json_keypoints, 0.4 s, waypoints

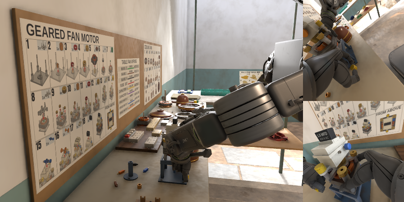R 476 -61 112, 0 83 -55, 100 0 1, 78, tips 16 -6 105, 21 88 105, 7 82 105, -9 36 47, -19 35 43. L 426 77 44, -6 0 -100, -10 100 1, 2, tips 15 -29 90, 17 -49 92, 5 -38 52, -9 -36 47, -18 -35 43. Camera 385 840 453, 20 -96 -18, -98 -20 0
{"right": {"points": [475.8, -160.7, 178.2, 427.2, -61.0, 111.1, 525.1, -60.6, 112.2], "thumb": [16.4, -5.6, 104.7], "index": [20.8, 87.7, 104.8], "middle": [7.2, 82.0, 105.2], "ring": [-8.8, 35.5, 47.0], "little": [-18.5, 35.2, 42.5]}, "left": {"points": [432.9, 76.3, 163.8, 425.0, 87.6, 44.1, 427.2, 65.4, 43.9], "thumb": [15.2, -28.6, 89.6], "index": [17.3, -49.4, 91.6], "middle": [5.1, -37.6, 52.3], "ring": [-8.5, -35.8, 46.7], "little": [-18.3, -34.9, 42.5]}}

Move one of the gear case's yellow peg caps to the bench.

{"right": {"points": [472.6, -156.9, 170.1, 430.9, -57.6, 102.9, 513.8, -57.3, 102.9], "thumb": [15.1, 41.0, 102.3], "index": [18.5, 63.7, 108.4], "middle": [5.0, 59.2, 102.4], "ring": [-9.0, 35.7, 46.9], "little": [-18.0, 35.2, 43.3]}, "left": {"points": [430.7, 77.8, 117.0, 423.5, 88.1, -2.8, 425.4, 68.2, -3.0], "thumb": [17.0, -38.6, 84.8], "index": [17.5, -39.6, 85.7], "middle": [5.0, -37.6, 52.2], "ring": [-8.9, -35.2, 47.2], "little": [-18.0, -34.9, 42.5]}}
